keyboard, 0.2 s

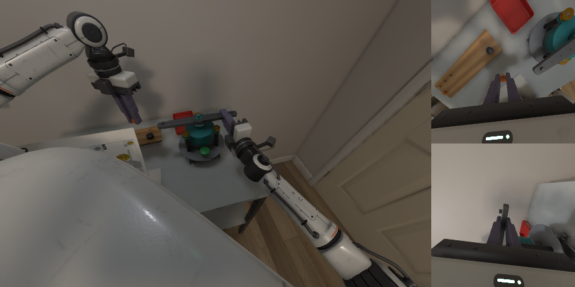R 30 341 460, -33 0 94, 0 100 0, 13. L -294 329 414, -1 100 0, 96 1 -27, 17. Base. Head 35 48. Camera 1362, 0 74 67, 100 0 0

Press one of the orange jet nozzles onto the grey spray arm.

R> x13 L> d44 r28 s7 x10
